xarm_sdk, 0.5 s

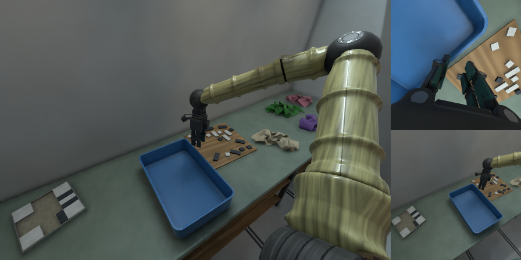R 653 -436 151, 1 1 -100, 49 -87 0, 36. Base. Camera 122 -51 707, 66 -46 -60, -57 -82 0
arm.set_servo_cartesian([652.6, -436.1, 150.6, -179.8, -0.7, 29.0])
arm.set_gripper_position(270)
base.move(0.0, 0.0, 0.0)

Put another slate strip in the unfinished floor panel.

arm.set_servo_cartesian([642.2, -559.6, 144.7, -180.3, -0.3, 31.5])
